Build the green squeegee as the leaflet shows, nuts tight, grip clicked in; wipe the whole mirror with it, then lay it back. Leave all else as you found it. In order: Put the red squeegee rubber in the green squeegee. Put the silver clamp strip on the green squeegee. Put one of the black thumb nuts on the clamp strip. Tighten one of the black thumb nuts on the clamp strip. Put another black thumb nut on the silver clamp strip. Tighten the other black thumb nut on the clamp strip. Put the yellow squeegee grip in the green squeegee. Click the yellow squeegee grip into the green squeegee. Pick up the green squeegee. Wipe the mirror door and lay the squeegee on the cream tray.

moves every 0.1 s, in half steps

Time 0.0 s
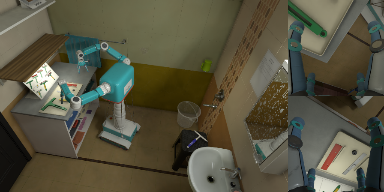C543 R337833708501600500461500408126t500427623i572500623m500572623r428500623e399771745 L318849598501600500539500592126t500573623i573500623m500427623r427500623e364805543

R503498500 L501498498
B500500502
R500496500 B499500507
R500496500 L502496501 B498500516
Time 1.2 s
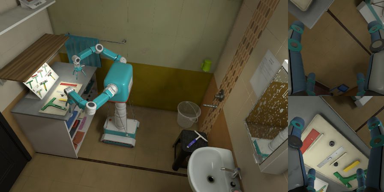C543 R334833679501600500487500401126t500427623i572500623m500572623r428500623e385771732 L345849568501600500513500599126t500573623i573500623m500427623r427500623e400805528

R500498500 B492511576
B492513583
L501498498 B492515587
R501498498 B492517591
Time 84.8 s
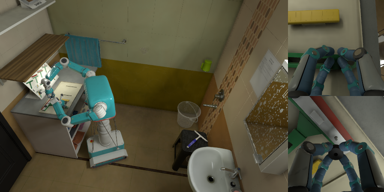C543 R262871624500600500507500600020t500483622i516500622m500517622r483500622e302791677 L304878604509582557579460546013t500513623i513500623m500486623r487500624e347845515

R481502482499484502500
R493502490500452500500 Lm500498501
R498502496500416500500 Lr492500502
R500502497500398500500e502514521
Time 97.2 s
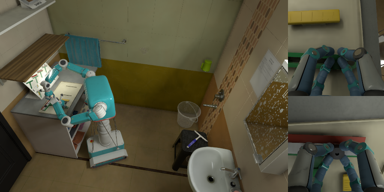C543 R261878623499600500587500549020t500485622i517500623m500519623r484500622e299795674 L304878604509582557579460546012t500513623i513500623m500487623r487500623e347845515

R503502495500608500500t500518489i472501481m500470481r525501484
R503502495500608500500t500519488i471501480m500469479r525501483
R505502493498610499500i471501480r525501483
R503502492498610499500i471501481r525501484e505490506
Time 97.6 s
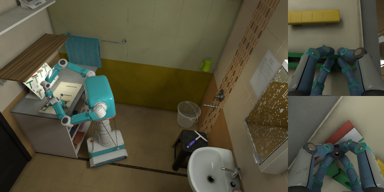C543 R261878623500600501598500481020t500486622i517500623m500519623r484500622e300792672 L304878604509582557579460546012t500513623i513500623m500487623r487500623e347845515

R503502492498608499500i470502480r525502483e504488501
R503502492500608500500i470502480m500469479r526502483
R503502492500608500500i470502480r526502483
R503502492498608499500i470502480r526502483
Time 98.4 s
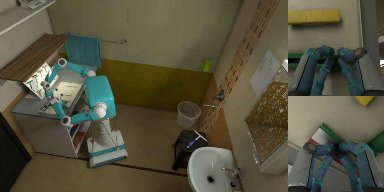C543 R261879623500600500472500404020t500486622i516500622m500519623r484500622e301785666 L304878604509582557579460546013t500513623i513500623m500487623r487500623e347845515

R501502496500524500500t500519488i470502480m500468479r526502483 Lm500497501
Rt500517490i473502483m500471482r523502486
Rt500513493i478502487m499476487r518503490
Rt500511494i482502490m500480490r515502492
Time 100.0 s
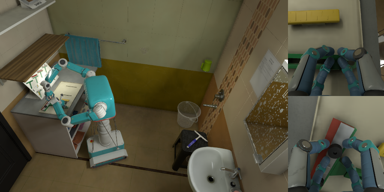C543 R261878623500600500590500456036t500476623i524500623m500525623r475500623e300790671 L304878604509582557579460546013t500513623i513500623m500486623r487500623e347845515

R500504497501392498500
R500502497500392500500
R498502499500392500500
R498504499500390500500e503514524
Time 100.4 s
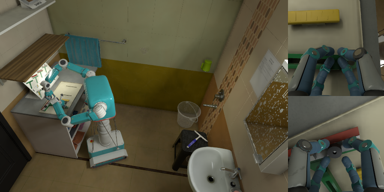C543 R261878623500600500594500535036t500476623i525500623m500525623r475500623e300794673 L304878604509582557579460546013t500513623i513500623m500486623r487500623e347845515

R500504497500390500500
R500502497500392500500
R501502498500392500500
R500504497500392500500 Lm500499500
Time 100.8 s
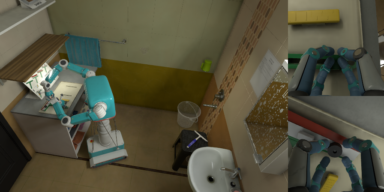C543 R261878623500600500539501592036t500476623i525500623m500525623r475500623e299796675 L304878604509582557579460546013t500513623i513500623m500486623r487500623e347845515

R500504497502390501500
R500504497502390501500e502514518
R500502497501390498500 Lm500499501
R500502497501390498500
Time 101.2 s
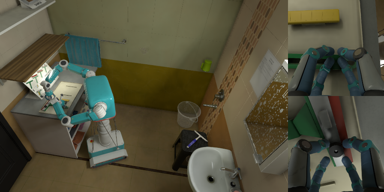C543 R261878623500600500459500591036t500476623i525500623m500525623r475500623e299798676 L304878604509582557579460546013t500513623i513500623m500486623r487500623e347845515

R500504497500392500500
R500504497500390500500e503512520
R498504499501390498500
R500502497501392498500
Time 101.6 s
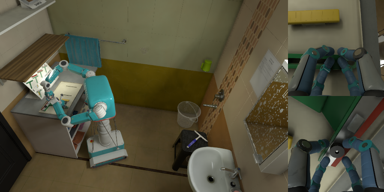C543 R261878623500600500409500542036t500476623i525500623m500525623r475500623e299800677 L304878604509582557579460546012t500513623i513500623m500487623r487500623e347845515

R500502497500392500500 Lr493500502
R500502497500390500500
R500504497500390500500e504508518
R500504497500398500500
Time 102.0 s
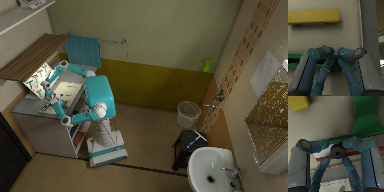C543 R261878623500600499411500454036t500476623i525500623m500525623r475500623e299802678 L304878604509582557579460546012t500513623i513500623m500487623r486500623e347845515

R500502497500436500500 Lr494500503
hold
hold
Rt500504500i496500500m500496500r504500500
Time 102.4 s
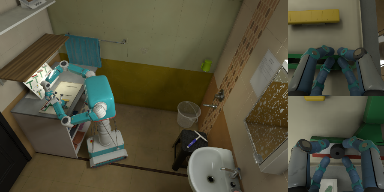C543 R261878623500600499421500439036t500476623i525500623m500525623r475500623e299802678 L304878604509582557579460546012t500513623i513500623m500487623r487500623e347845515

Rt500508500i492500500m500491500r509500500
Rt500506498i491500497m500491497r509500497
Rt500502500i498500500m500497500r503500500 Lr494500503
Rt500503500i499500500m500498499r503500500
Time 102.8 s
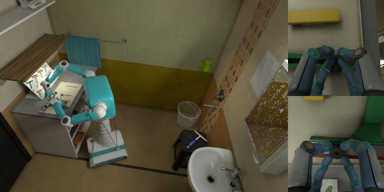C543 R261878623500600499421500439024t500482622i519500622m500520623r482500622e299802678 L304878604509582557579460546012t500513623i513500623m500487623r487500623e347845515

Rt500508497i487500495m500486494r512500495
Rt500516492i476500487m500475486r523500487
Rt500516490i474500484m500473483r524500484 Lm500498500
R500502497500506500500t500512493i479500488m500478488r519500489
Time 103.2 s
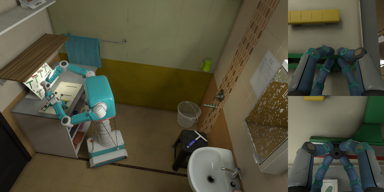C543 R261878623500600499421500439020t500485622i517500622m500518622r484500622e299802678 L304878604509582557579460546012t500513623i513500623m500487623r487500623e347845515

R500500497500544500500
R500500497500586500500i480500489 Lm500498501
R500502497500604500500
R500502497500606500500e505494511
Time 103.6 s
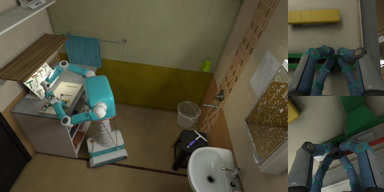C543 R261878623500600499401500487020t500485622i517500622m500518622r484500622e299802678 L304878604509582557579460546013t500513623i513500623m500487623r487500623e347845515

R500500497500608500500
R500500497500610500500
R498502499500610500500
R500502497500608500500e505494511
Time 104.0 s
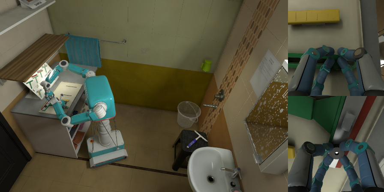C543 R261878623500600500422500563020t500484622i517500622m500518622r484500622e299800677 L304878604509582557579460546013t500513623i513500623m500487623r487500623e347846515

R500500497500610500500
R500502497500610500500
R500502497500610500500 Lr493500503
R500500497500608500500e505494511
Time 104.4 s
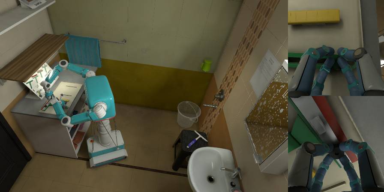C543 R261879623500600500502500600020t500485622i517500622m500518622r484500622e299798676 L304878604509582557579460546012t500513623i513500623m500487623r487500623e347845515

R500502497499608502500
R500502497499608502500
R500500497498610499500e504492508
R501502496498610499500
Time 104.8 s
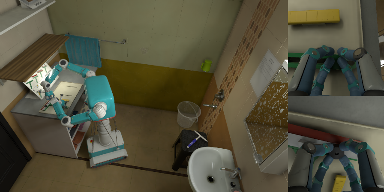C543 R261879623500600500574500567020t500485622i517500622m500518622r484500622e299795674 L304878604509582557579460546012t500513623i513500623m500487623r487500623e347845515

R501502496500610500500 Lm500498502r492500504
R502502497500608500500
R502502497500608500500t500514492i477500486m500476486r521500488
R502502497500608500500t500516490i474500483m500474483r524500485e504492505 Lm500498501r492500503
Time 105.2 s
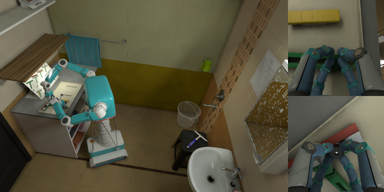C543 R261879623499600500600501492020t500484622i517500622m500517622r484500622e300793673 L304878604509582557579460546012t500513623i513500623m500487624r487500624e347845515

R502502497498608499500t500518489i472500481m500471481r526500483
R502500494498608499500
R502500494500608500500m500472482
R502500494500610500500e503490500
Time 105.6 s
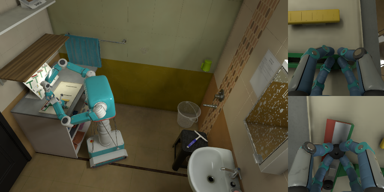C543 R261879623499600500563501423019t500484622i517500622m500517622r484500622e300790671 L304878604509582557579460546012t500513623i513500623m500487623r487500623e347845515

R503500495498610499500
R503502495498608499500
R503502495500608500500 Lm500497501
R502500494500602500500
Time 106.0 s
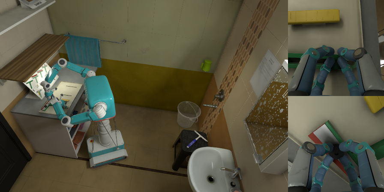C543 R261879623500600500488500401019t500485622i517500622m500517622r484500622e301787667 L304878604509582557579460546012t500513623i513500623m500487623r487500623e347845515

R501500496498564499500
R502500497498524499500
hold
Rt500516491i475499485m500474484r524499485 Lr491500502
